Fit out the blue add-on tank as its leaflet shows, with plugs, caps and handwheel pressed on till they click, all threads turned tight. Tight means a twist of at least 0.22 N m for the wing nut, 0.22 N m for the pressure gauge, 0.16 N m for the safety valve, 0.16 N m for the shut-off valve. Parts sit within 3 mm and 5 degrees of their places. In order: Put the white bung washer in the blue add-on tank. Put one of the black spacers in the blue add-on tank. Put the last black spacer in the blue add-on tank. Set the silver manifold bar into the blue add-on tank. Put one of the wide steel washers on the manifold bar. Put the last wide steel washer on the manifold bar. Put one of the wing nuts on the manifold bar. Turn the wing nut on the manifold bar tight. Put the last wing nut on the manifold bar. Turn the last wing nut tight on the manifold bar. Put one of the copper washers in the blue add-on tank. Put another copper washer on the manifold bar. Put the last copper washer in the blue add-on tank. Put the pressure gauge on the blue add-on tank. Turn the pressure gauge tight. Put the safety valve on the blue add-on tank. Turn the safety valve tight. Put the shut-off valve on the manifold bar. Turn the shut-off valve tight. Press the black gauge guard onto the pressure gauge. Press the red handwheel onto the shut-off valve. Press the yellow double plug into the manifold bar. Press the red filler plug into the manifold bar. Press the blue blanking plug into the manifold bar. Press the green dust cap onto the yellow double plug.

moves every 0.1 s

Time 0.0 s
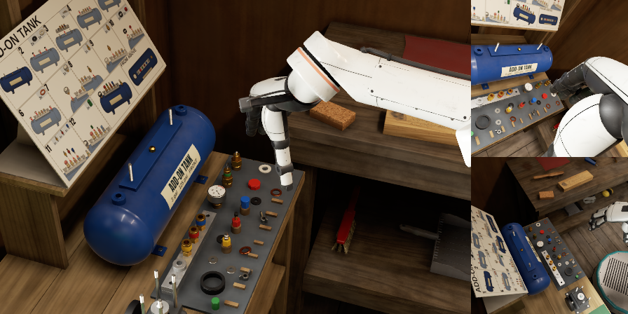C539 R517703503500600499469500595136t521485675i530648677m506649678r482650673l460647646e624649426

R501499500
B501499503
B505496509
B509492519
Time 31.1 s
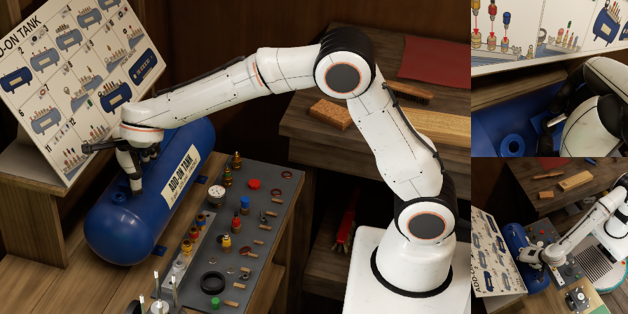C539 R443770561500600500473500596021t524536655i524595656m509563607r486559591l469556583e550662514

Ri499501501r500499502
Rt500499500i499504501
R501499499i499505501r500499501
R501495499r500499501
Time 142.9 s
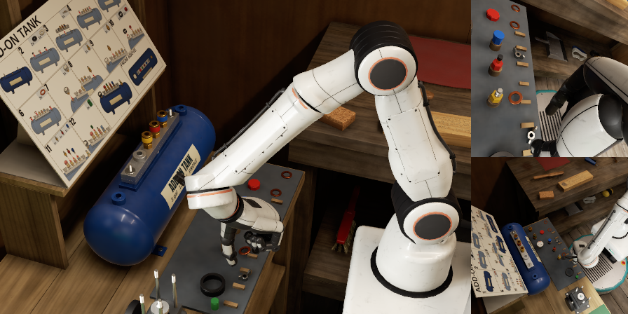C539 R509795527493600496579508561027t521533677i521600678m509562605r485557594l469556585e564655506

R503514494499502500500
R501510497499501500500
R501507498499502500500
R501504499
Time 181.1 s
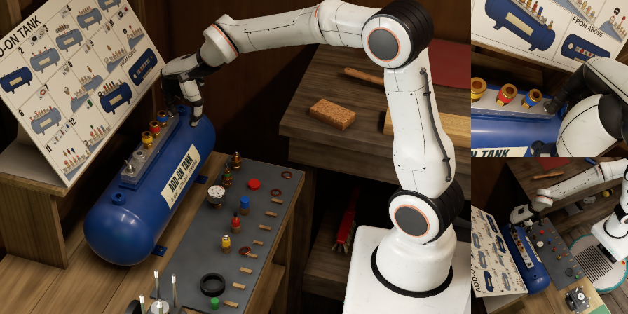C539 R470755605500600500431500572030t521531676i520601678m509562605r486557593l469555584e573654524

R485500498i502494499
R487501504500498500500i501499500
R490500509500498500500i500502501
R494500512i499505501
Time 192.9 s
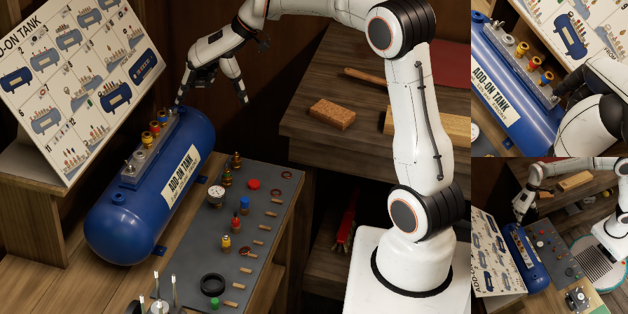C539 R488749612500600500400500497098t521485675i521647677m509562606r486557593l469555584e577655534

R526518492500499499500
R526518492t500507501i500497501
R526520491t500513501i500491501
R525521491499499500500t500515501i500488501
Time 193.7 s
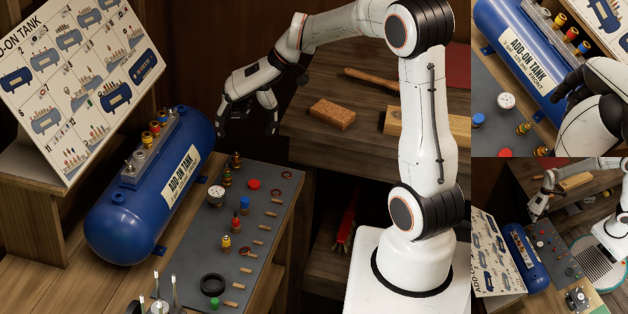C539 R510768605500600500400500495064t521509677i521626678m509562606r486557593l469555584e584653531

R522524493t500511500i500489500
R522525493500499499500t500509496i500489497
R520525493500499499500t500509491i500489490
R519526493t501510483i501488481
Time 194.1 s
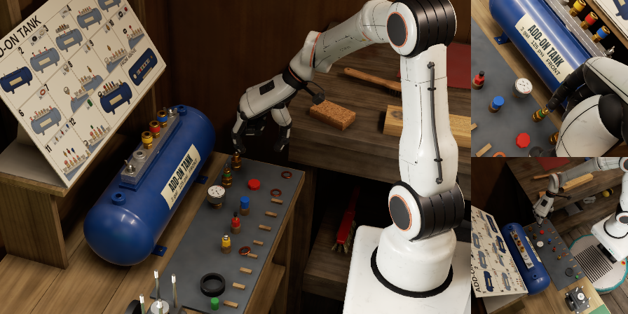C539 R519779603500600500400500493042t521523673i522610674m509562606r486557593l469555584e585654533

R518528494500499500500i502489482
R516528494t501503491i502492489
R513527495t501506494i501497497
R511526496t501507495i499502501
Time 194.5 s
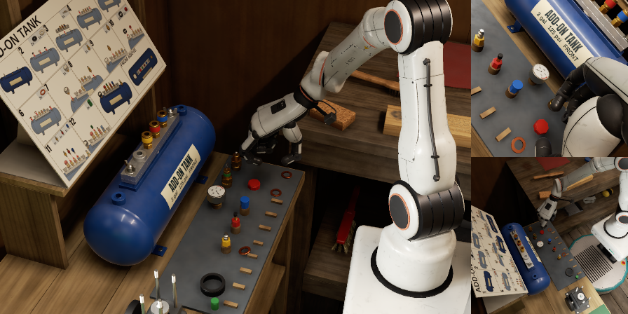C539 R526791601500600500400500493028t523531658i524599656m509562606r486557593l469555584e585656538

R509523496t501508496i500500501m500500498r500500499l501500499
R507519497t500500499i500498499m500499500r500500501l501500500
R504515498501499500500i500499499
R503513498t500498500i500499499m500500501
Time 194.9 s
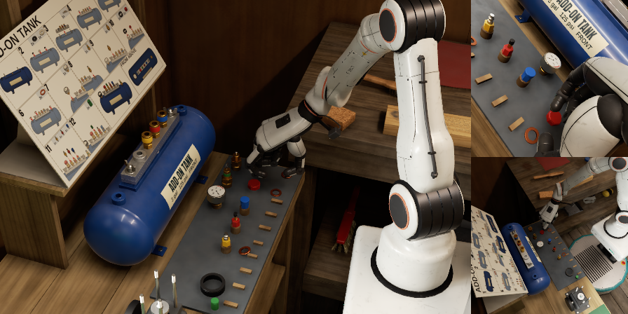C539 R529801600500600500400500492023t523536654i524598656m509561605r486557594l470555584e584658544

R502510499
R502508499500500500500i500499500
R501506499
R501506499
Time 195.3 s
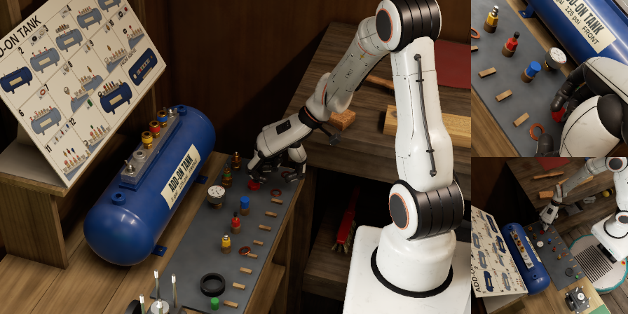C539 R529805600500600500400500492023t523535654i524598656m509562605r486557594l470555584e583660547

hold
hold
hold
R500507499
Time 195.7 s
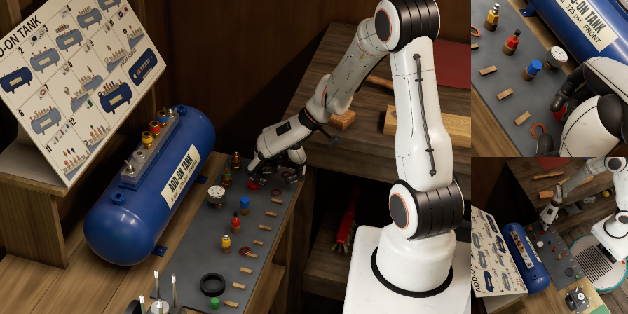C539 R529806600500600500400500492023t523535654i524598656m509562605r486557594l470555584e583660547

R501515499
R501516499
R501513500t500503501i500497500
R501510500t501505501i501495500
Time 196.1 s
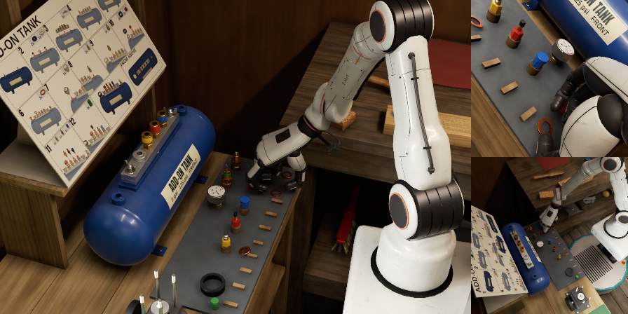C539 R529812600500600500400500492022t524536654i524597657m509562605r486557594l470555584e581663552

R501509499t501505500i501495500
R500505499i501495500
Rt500502500i500495500
Ri500495500
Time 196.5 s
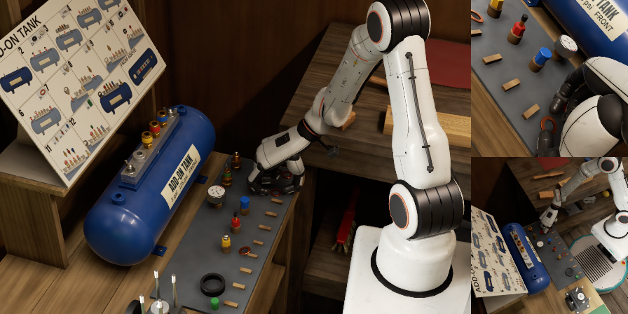C539 R529815600500600500400500492014t524541655i525592656m509562605r486557594l470555584e580664554

Rt500502500i500495500
Rt500503500i501495500
Rt500504500i501495500
Rt500504500i501495500
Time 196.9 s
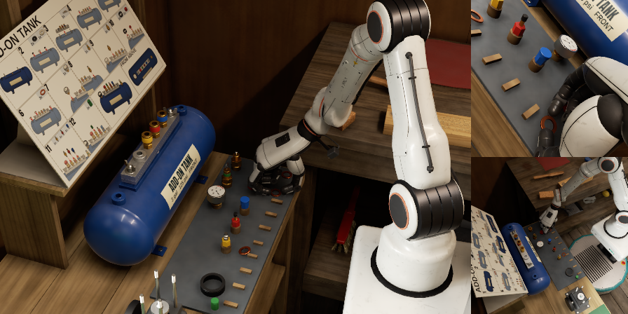C539 R529815600500600500400500492010t524543655i525588657m509562605r486557594l470555584e580664554

Rt500501499i500498499m500500499r499500499
Rt500503498i500496498m500500496r499500496l500501497
Rm500499495l501500496
Rt501505498i501495498m500500495r500500496l501501496
R501496499m500500495r500500496l501501496
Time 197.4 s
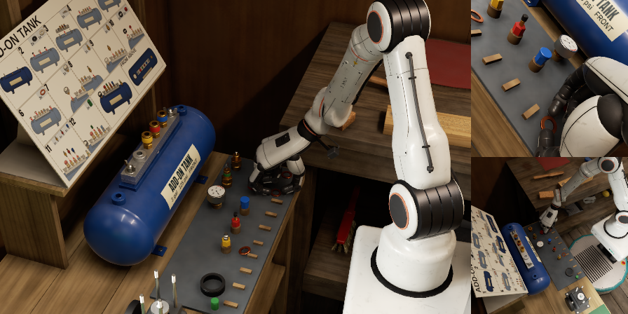C539 R529815600500600500400500492010t524543655i525587656m509561600r486557590l470556581e580664554

R501492499m500500496r500501496
R501488499t500504499i500496499m500500496r500501496l500501497
R500486499500501500500t500503499i500497499m500501497r500501497l500501497
R499482499500504500500m500501499r500502498l500500499
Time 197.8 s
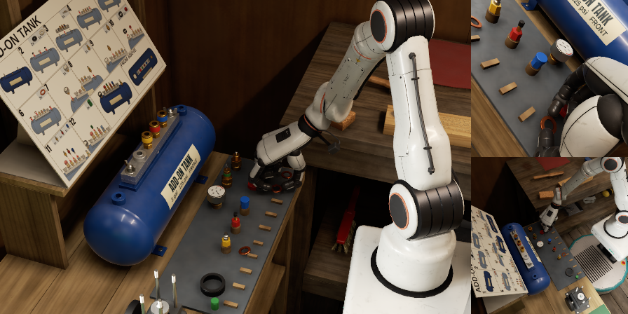C539 R529810601500600500400500493010t524543655i525587657m509562595r486558585l470558577e582662550

R497478500500506500500r500501500
R492469503500509500500m500500501l501499501
R486462506500513500500
R479458510500517500500m500500501
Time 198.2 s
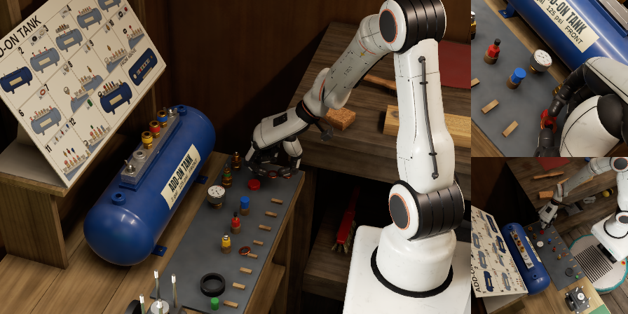C539 R525797602500600500400500507011t524543655i525587657m509562595r486558585l470557577e584656540

R474459512500519500500t501504498i501496498
R472464514500520500500m500500499r499501499l500501499
R473470513501519500500t501505498i501495498m500501498r499501498l500501498
R475475512501518500500m500501497r500501497
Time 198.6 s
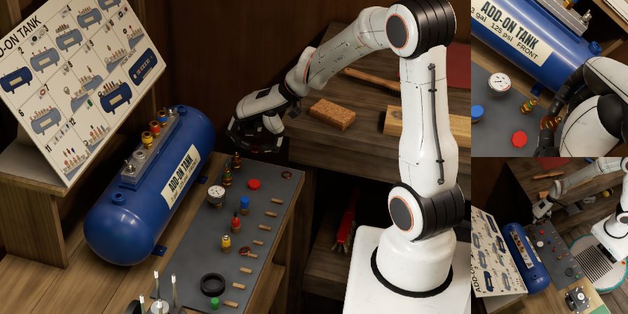C539 R514782608501600499407501536011t524543655i525587657m509563595r486559584l469558576e584653530

R477478510501516500500
R479482509501514500500m500500498r500501498l501500499
R481485508501513501500
R482487509501512501500
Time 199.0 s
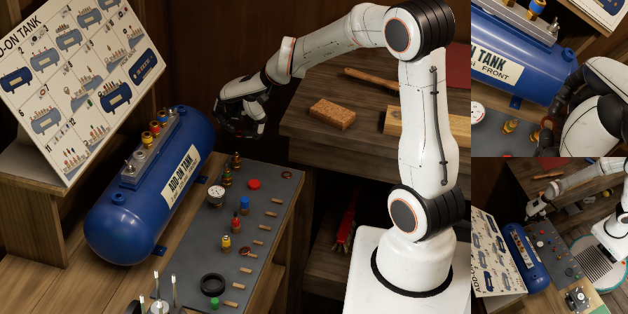C539 R504774613500600499417501556011t524543655i525587657m509563592r486560582l470558575e582652527

R483488508501511500500
R482488507501511500500
R482488507501511500500
R482489508501511500500
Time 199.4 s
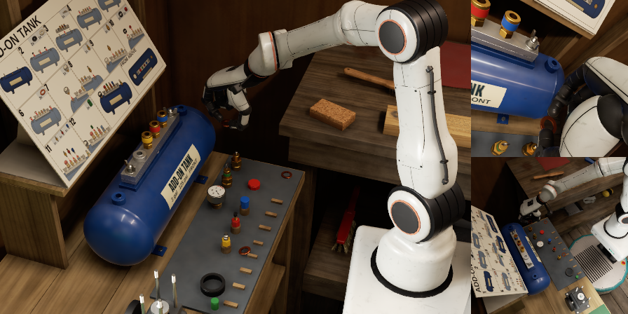C539 R496769617501600499428501569011t524543655i525587657m509563592r486560582l470558574e579653527

R481490509501511501500
R478489510501512501500
R475488511501513500500
R470488515500515500500
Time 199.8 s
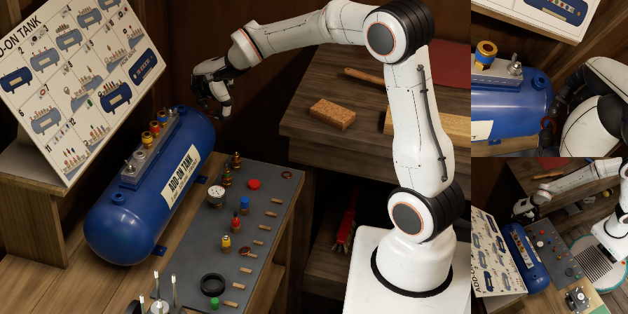C539 R486765622500600499441501581011t524543655i525587657m509563592r486560582l470558574e574655530

R464489518501516500500
R464494517501514500500
R468499514501512500500
R478505510501508500500
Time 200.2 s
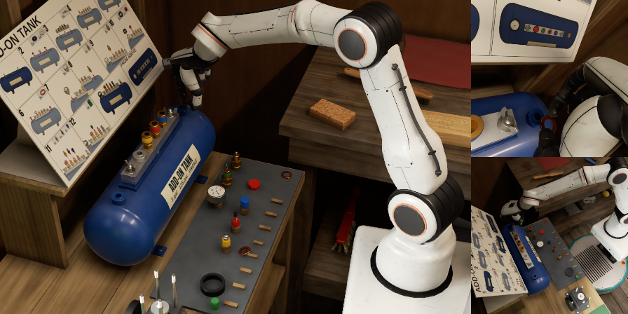C539 R470762630500600499460501592011t524543655i525587657m509563592r486560582l470558574e562662537

R488509505501505500500
R496507501
Rt500504499i500496499
Rt500503499i500497499m500500501r500500501l500500501
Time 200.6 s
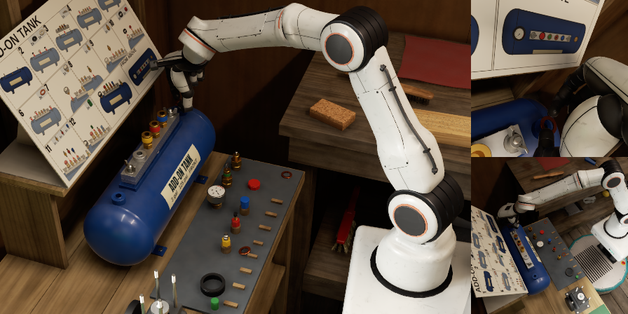C539 R467765631500600499465501594011t524543655i525587657m509563592r486560582l470558574e558664539

R501499499m500499503r500499502l500500502
Rr500499503
R501501499m500500503l501499502
R501503499
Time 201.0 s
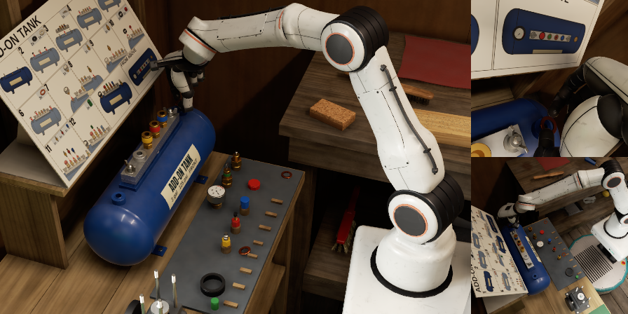C539 R467765631500600499464501593011t524543655i525587657m509562595r486559585l469558577e558664539

R501504499
R500505499
R500505499
R501504499
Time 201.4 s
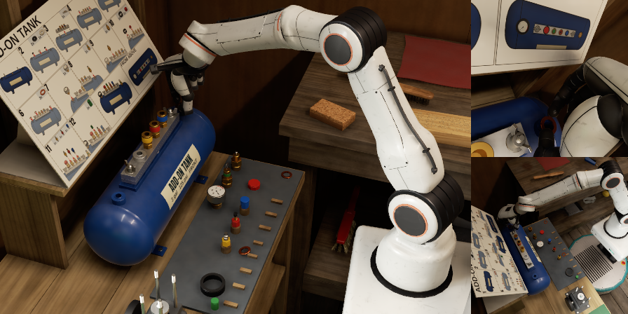C539 R467768632500600499464501593011t524543655i525587657m509563596r486559585l470557577e557665540

R501502499
R502501498
R501500498
R500500498
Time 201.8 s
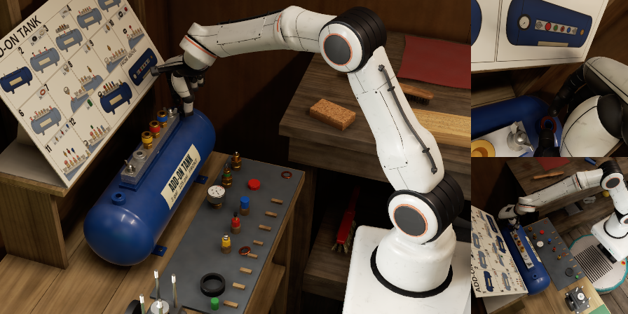C539 R467769632500600499464501593011t524543655i525587657m509563596r486559585l470557577e557665540

R500501498
R501501499r500500501
Rt500501500i500499500r500500501
Rt500499500i500501500r500500499
R501501499i500502500r500500499
Rt500498500i500503500
Rt500497500i499504500
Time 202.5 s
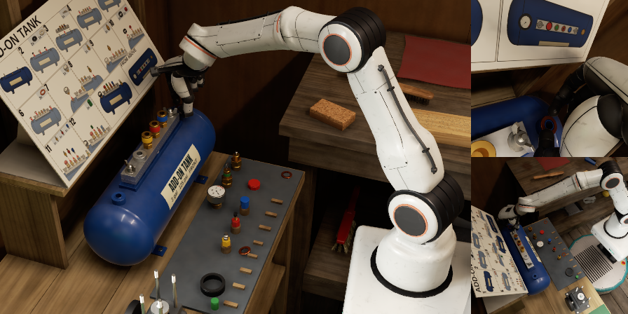C539 R467769632500600500464501593012t524542655i525588656m509563596r486559585l470557577e557665540

Rt500493501i499507500m500500501r500500501l500500501
Rm500499505r500500503l500499502
Rt500498500i500503500m500499507r499501505
Rt500502499m500499507l500500502
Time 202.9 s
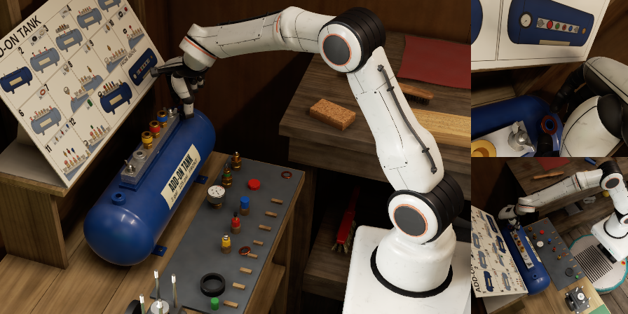C539 R467769632500600499465501593021t524536655i524595656m509562601r486559588l469556579e557665540

Rm500500504r500500503l500500502
Rm500500502r500500502l501500502
Rr500499502l501500502
Rm500500501r500499502l501500502
Rl500500503
R502498498r500499502
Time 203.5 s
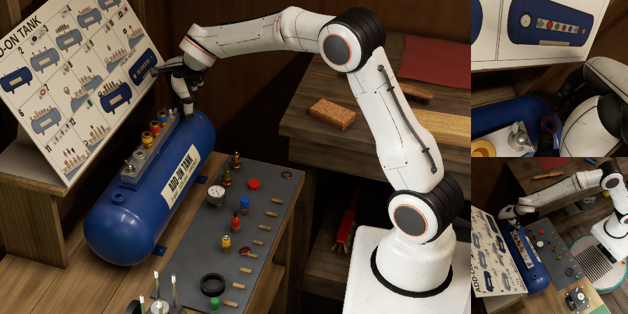C539 R467769632500600499464501593018t524539654i524595657m509562605r486558593l469556584e557665540

R508494497500498500500
R516491496500496500500
R529496494500491500500l501499500
R540505491500486500500
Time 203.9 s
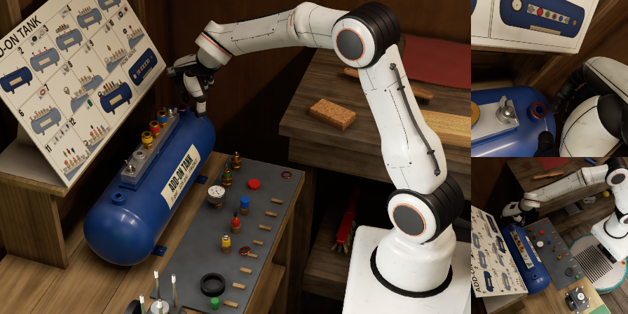C539 R476768630501600500455500589018t524539654i524595657m509562605r486557594l470555585e563661537

R540508492500485501500
R534508493500486501500t499497500i499503500
R528507494499488500500
R524507494499489499500t500498500
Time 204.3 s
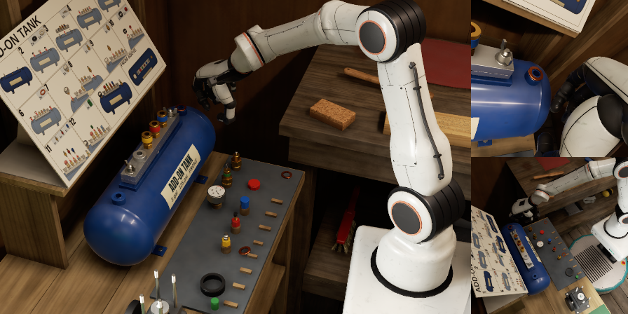C539 R490771627500600501437500578022t523536654i524597657m509562605r486557594l470555584e572657534

R521507495499490500500
R520506496499490500500
R520506496499490500500
R520507495499489500500
